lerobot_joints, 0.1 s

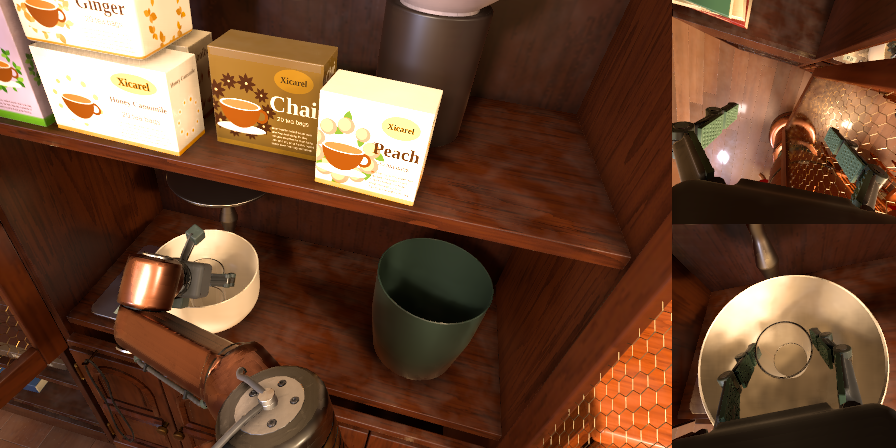R joints 100 64 -95 109 39 -51 -95, 845 -165 101, 69 10 -72, 14 -99 0, 88. L joints 135 78 -78 87 -62 115 -135, 561 249 449, 0 0 -100, 0 -100 0, 138. Torso joints 124. Camera 292 -523 798, 75 13 -65, 24 -97 8
{"right_j1.pos": 100.1, "right_j2.pos": 64.0, "right_j3.pos": -95.3, "right_j4.pos": 108.6, "right_j5.pos": 39.3, "right_j6.pos": -51.4, "right_j7.pos": -95.4, "right_grip.pos": 64, "left_j1.pos": 134.9, "left_j2.pos": 78.0, "left_j3.pos": -78.0, "left_j4.pos": 86.7, "left_j5.pos": -62.0, "left_j6.pos": 115.3, "left_j7.pos": -135.4, "left_grip.pos": 100, "t1.pos": 124.4}

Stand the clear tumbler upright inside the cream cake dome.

{"right_j1.pos": 100.5, "right_j2.pos": 63.9, "right_j3.pos": -96.0, "right_j4.pos": 108.5, "right_j5.pos": 39.3, "right_j6.pos": -51.1, "right_j7.pos": -95.0, "right_grip.pos": 73, "left_j1.pos": 134.9, "left_j2.pos": 78.0, "left_j3.pos": -78.0, "left_j4.pos": 86.7, "left_j5.pos": -62.0, "left_j6.pos": 115.3, "left_j7.pos": -135.5, "left_grip.pos": 100, "t1.pos": 124.6}
